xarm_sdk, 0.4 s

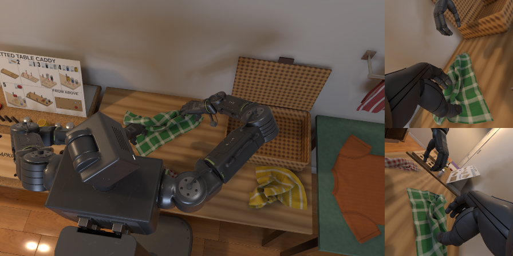R 501 -147 199, 2 17 -98, 9 98 18, 39, tips 12 14 104, 18 65 105, 3 65 105, -10 66 102, -23 67 92. L 382 53 179, 7 -4 -100, -86 50 -9, 40, tips 12 -13 105, 18 -66 105, 4 -66 105, -11 -66 103, -23 -68 92. Base. Camera -160 -248 1420, 45 6 -89, 14 -99 1
right.set_servo_cartesian([501.1, -147.4, 198.7, 169.9, 0.0, 175.0])
right.set_gripper_position(412)
right.move_thumb(12.5, 13.7, 104.5)
right.move_index(17.8, 65.2, 105.2)
right.move_middle(3.1, 65.5, 105.3)
right.move_ring(-10.4, 65.8, 101.9)
right.move_little(-23.2, 67.4, 91.7)
left.set_servo_cartesian([381.6, 52.9, 179.0, -175.1, 0.0, -120.1])
left.set_gripper_position(426)
left.move_thumb(11.8, -12.9, 105.0)
left.move_index(18.1, -66.1, 104.6)
left.move_middle(3.7, -65.6, 105.0)
left.move_ring(-10.8, -65.9, 102.5)
left.move_little(-23.3, -67.9, 91.7)
base.move(0.0, 0.0, 0.0)

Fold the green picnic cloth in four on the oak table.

right.set_servo_cartesian([501.3, -148.0, 153.4, 169.9, 0.1, 174.9])
right.set_gripper_position(410)
right.move_thumb(12.6, 13.5, 104.5)
right.move_index(17.8, 65.3, 105.3)
right.move_ring(-10.4, 66.0, 102.0)
right.move_little(-23.2, 67.5, 91.7)
left.set_servo_cartesian([381.5, 53.1, 133.5, -175.1, 0.0, -120.1])
left.set_gripper_position(425)
left.move_thumb(11.6, -13.0, 105.0)
left.move_index(18.5, -66.0, 104.7)
left.move_little(-23.2, -67.9, 91.6)
